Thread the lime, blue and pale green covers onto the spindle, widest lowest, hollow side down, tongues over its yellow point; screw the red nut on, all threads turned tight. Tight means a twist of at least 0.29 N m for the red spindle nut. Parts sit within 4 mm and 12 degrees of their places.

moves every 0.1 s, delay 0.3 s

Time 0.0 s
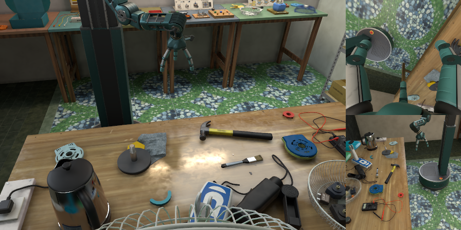C536 R503640549500600500506500400148t500416653i573542653m427542653e445581563

hold
B500500503
B500500510
B500500521
B500500532
R501500501 B500500542
B500500551
B500500560
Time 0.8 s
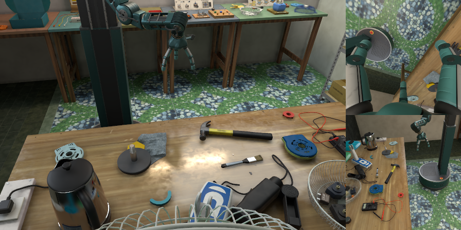C536 R506639554500600500511500401148t500416653i573542653m427542653e448581565

R500500501 B500500567
B500500573
B500500578
B500500582
B500500585
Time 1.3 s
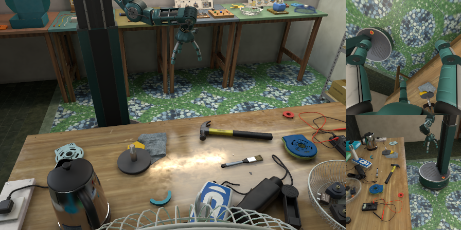C536 R515640580500600500532500405148t500416653i573542653m427542653e456580578

B500500585
B500500585
B500500583
B500500580
B500500575
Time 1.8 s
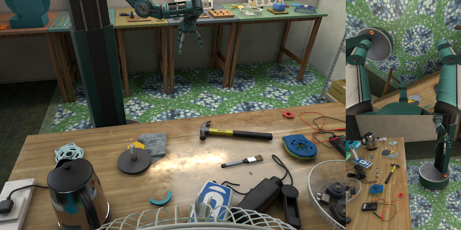C536 R518640617500600500558500419148t500416653i573542653m427542653e463581598

B500500569
B500500562
B500500553
B500500544
B500500535
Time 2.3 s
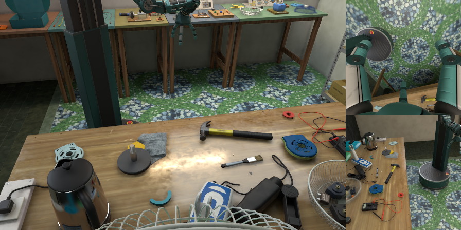C536 R512640650500600500577500437148t500416653i573542653m427542653e464581616

R500500499 B500500525
B500500514
R501500498 B501500505
B506500500
B514500499
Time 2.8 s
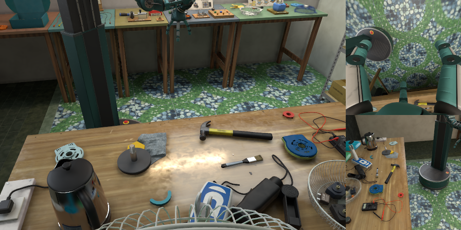C536 R507640663500600500584500446148t500416653i573542653m427542653e462581624

R501500499 B522500499
B530500500
B537500501
B545500501
B551500501
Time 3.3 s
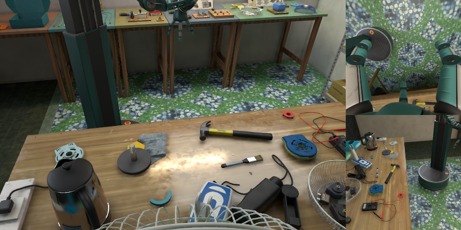C536 R513639658500600500584500446148t500416653i573542653m427542653e469581620

B557500501
R501500499 B561500501
B566500501
B569500501
B573500502
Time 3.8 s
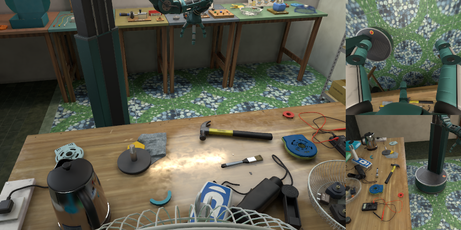C536 R536639644500600500584500446148t500416653i573542653m427542653e492581606

B575500502
B576500502
B576500501
B576500501
B574500501
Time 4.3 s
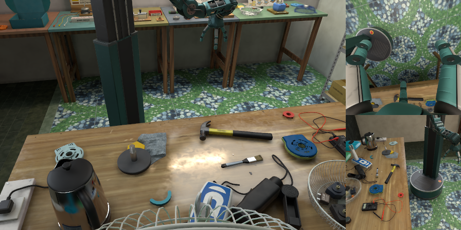C536 R567640625500600500585500447148t500416653i573542653m427542653e523581586

B571500502
B568500502
B565500501
B560500501
B555500501
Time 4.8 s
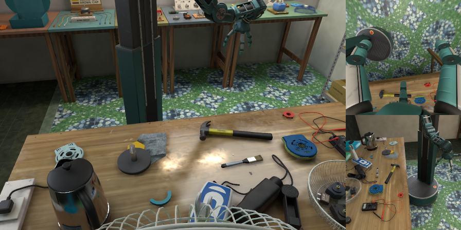C536 R599640605500600500585500447148t500416653i573542653m427542653e555581566

B548500501
B543500501
B535500501
B528500500
B520500500
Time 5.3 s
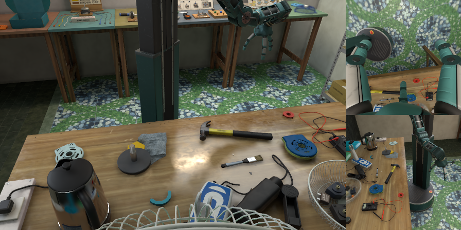C536 R622640591500600500585500447148t500416653i573542653m427542653e578581552

B512500500
B504500499
B500500493
B499500484
B500500473
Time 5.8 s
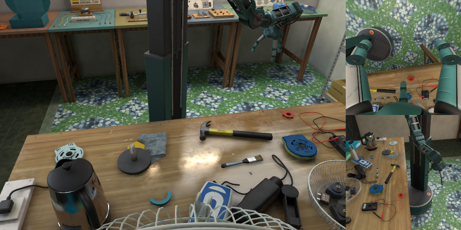C536 R630640586500600500585500447148t500416653i573542653m427542653e586581547

B500500462
B500500453
R501500498 B500500444
B500500437
B500500431
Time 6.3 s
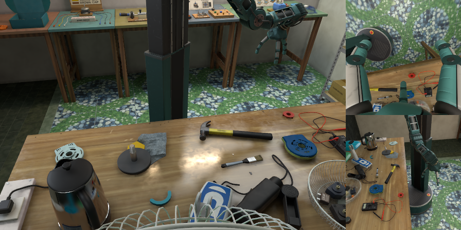C536 R635640575500600500579500439148t500416653i573542653m427542653e587581540

B500500425
R500500499 B500500421
B500500418
B500500416
B500500414
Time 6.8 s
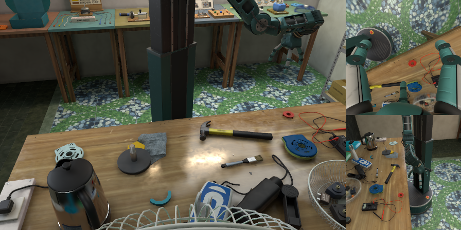C536 R642639544500600500562500421148t500416653i573542653m427542653e587581523

B500500414
B500500417
B500500420
B500500425
B500500430
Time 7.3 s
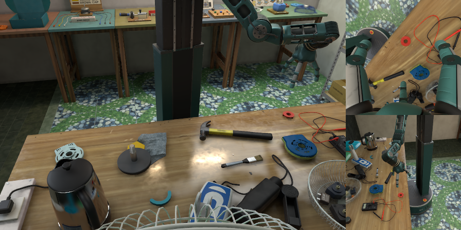C536 R639640506500600500535500406148t500416653i573542653m427542653e581581502

B500500438
B500500446
B500500454
B500500463
R501500501 B500500473
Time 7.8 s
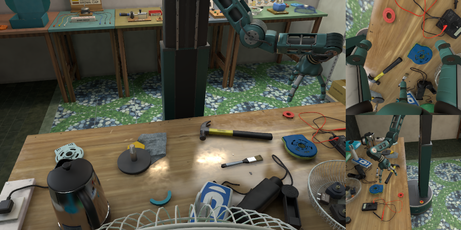C536 R630640478500600500512500401148t500416653i573542653m427542653e572581488

B500500483
R501500501
hold
hold
hold
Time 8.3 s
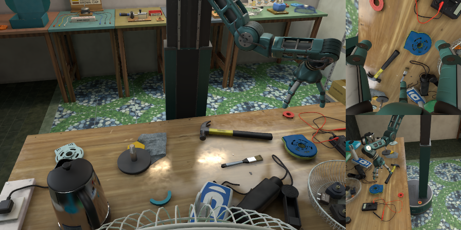C536 R625640468500600500503500400148t500416653i573542653m427542653e568581483

hold
R500500500500501500500
R501500498500506500500t500501500i499500500m501500500
R502499496500513500500
R504499493500523500500
R505499490500531500500
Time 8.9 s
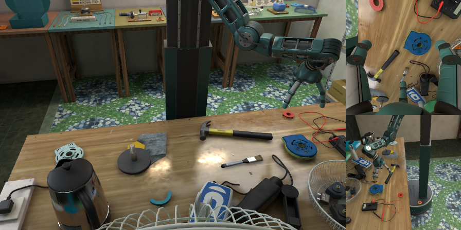C536 R625640469500600500502500400148t500416653i573542653m427542653e568581483

R506499489500536500500
R507498488500537500500
R507499488500537500500
R507498488500537499500
R507499489500538499500
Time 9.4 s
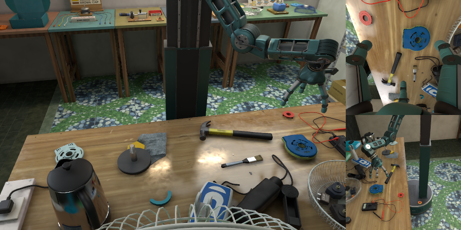C536 R628639464499600500455500411148t500417653i572541653m428541653e564584483

R507498489499538500500
R507498489499538500500
R507498489500537500500
R507499489500537500500
R507499490500535500500
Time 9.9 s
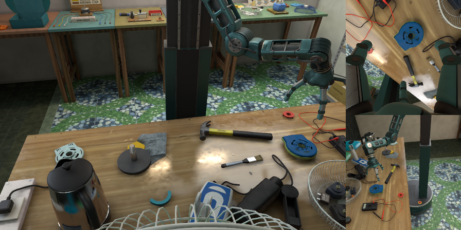C536 R631638458499600500409500458148t500417653i572541653m428541653e560587486

R505499492499527500500
R503499495499519499500
R501499497500510499500
R500500499
hold
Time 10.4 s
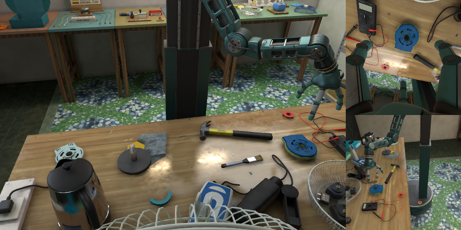C536 R635638453500600500401500514148t500417653i572541653m428541653e560588488

hold
R500502500
R500506501e501506500
R500513501e501513500
R500519500e501520500
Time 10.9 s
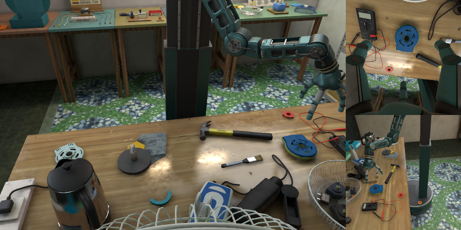C536 R635638452501600500402500520148t500417653i572541653m428541653e560588488

R500524499e500522500
R500528500e500523500
R499526500e500522501
R499523500e500522501
R500520500e500521500
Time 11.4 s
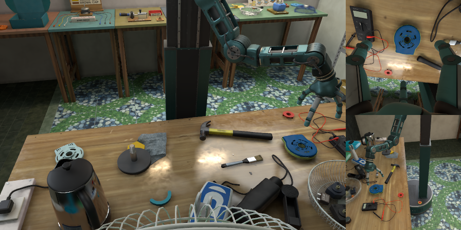C536 R635648452500600500402500520148t500417653i572541653m428541653e560597488

R500520500e501521500
R500520500e501521500
R500520500e501521500
R500520500e501521500
R500521500e501521500
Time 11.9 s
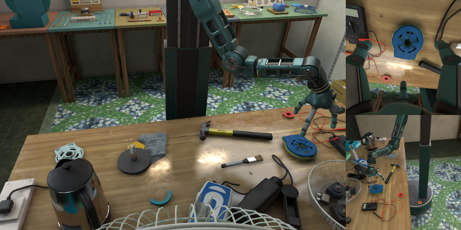C536 R635660452500600500402500520148t500417653i572541653m428542653e560608488

R500521500e501521500
R500521500e501521500
R500520500e500521500
R500517500e501521500
R500511500e501518500
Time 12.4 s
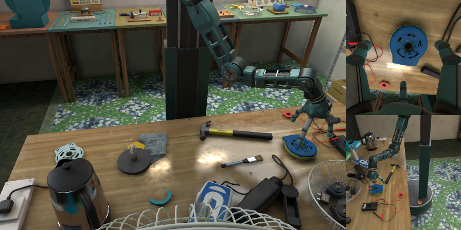C536 R635670452500600500402500520148t500417653i572541653m428541653e560619488

R500505500
hold
hold
hold
R499501500
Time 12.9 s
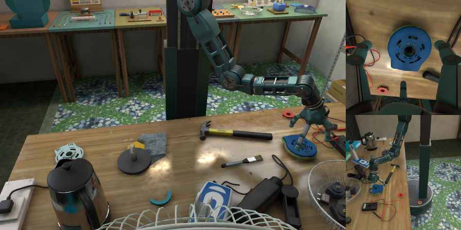C536 R635675452501600500402500520148t500417653i572541653m428542653e560626488

R496505498500501501500t500505500i496498500m504498500
R493510496
R491512494499502501500t500504500i496498500m504498500
R492512495499502500500t500507502i490494503m510494503
R495513497t500499500i499500500m501500500
R498513499t500505502i491495502m509495502
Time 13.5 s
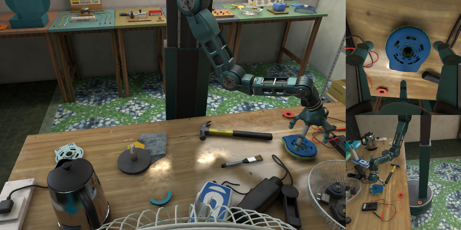C536 R633678451500600500402499521140t500422653i568539653m432539653e559626488

R500508500t500517502i478487502m523487502
R500503500t500503500i498499500m502499500
Rt500495497i508505497m492504497
Rt500493498i509505497m491505497
Rt500495498m492504497
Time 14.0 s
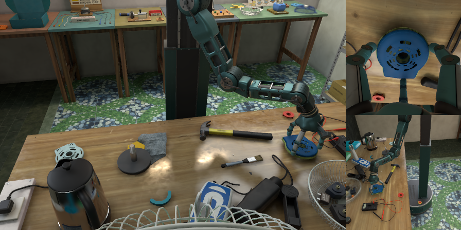C536 R631683450500600499403500522123t500428655i560535655m440535655e558627488

Rt500499500i502501500m498501500
Rt500510500i495497500m505497500
Rt500511501i490494501m511494501
Rt500512500i489494500m511494500
Rt500498501i498499501m502499501
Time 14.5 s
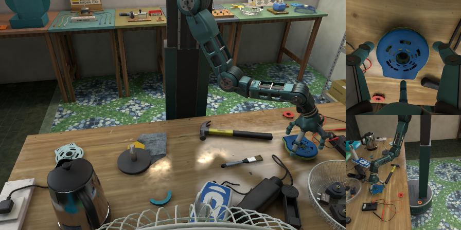C536 R631683450500600500403500522140t500422652i568539652m432539652e558627488

Rt500501501i495497502m505497502
Rt500503501i493496502m508495502
Rt500505500
Rt500506500i491495501m509495501
Ri490494501m510494501
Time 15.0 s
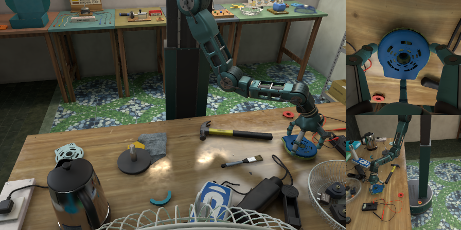C536 R631683450500600499403500522124t500430653i561535653m439535653e558627488

Rt500507501i488493501m511493501
Rt500508501i487493501m513493501
hold
R500500500
R500498500
R500495500
R500490500
R500486500
R498483499
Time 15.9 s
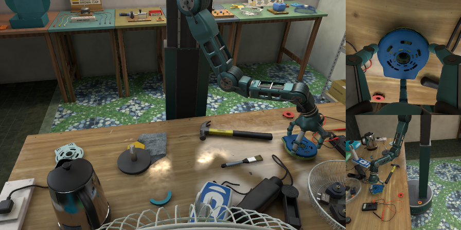C536 R631682450500600500403500522122t500431653i560535653m440535653e558627488

R491483498
R478486496500501500500
R461493494500502500500
R447498492
R441501490501502501500
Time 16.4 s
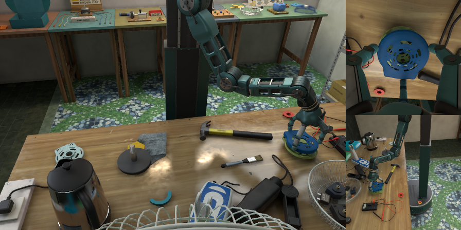C536 R627674449500600499403500523122t500431653i560535653m440535653e555629488

R441502490501502501500
R441502490500502501500
R441502490500502500500
R441502490500503500500
R441502490
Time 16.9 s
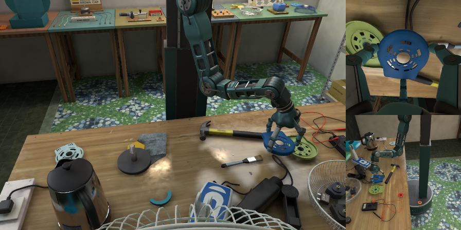C536 R599674445500600500403500526122t500431653i560535653m440535653e537637494

R441501491500502501500
R442502490500502501500
R442502490500503501500
R442503490
R441504490500502501500
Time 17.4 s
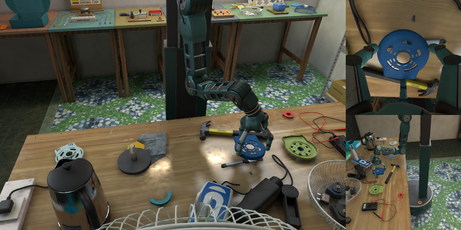C536 R568675440501600500405501530122t500431653i560535653m440535653e523640501

R441506490500502501500
R442508490501503501500
R443509490
R442509490500502501500
R448510492500502501500
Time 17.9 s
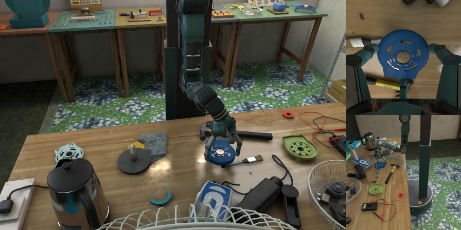C536 R538678435501600500406501534122t500431653i560535653m440535653e518640504

R464513494
R480516496500501501500
R493515498
R498511500
hold
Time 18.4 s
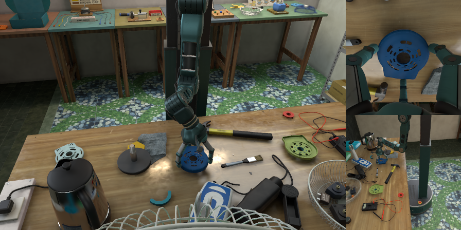C536 R516684431501600500407500536122t500431653i560535653m440535653e515640500

R500502500
hold
hold
Rt500505501i493495501m507496501
R501501500t500501500i499499500m501499500
Rt500499500i501500500m499500500
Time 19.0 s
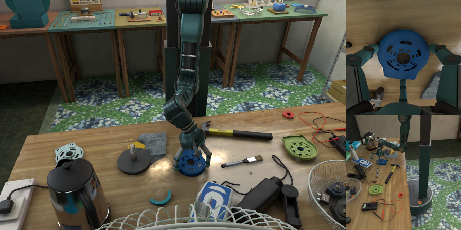C536 R515687431500600500407500537122t500431653i560535653m440535653e515640501

R500499500t500498500i501501500m499501500
R500491500t500498500i501501500m499501500
R501483500t500497500i502501500m498501500
R505480501499499500500t500496500i503502500m497502500
R513483503499496500500m497502500
R529487507498492500500
R545490510496488499500
